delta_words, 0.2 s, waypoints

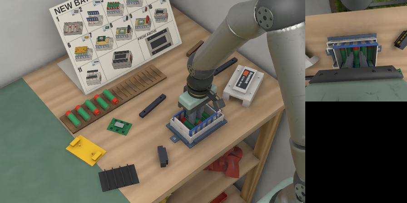R 129 1023 831, 0 100 0, -77 0 -64, 17. Base. Camera 1065, 0 75 66, 100 0 0

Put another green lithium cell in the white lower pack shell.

R right 0 tipaway 0 open 4 B500499500
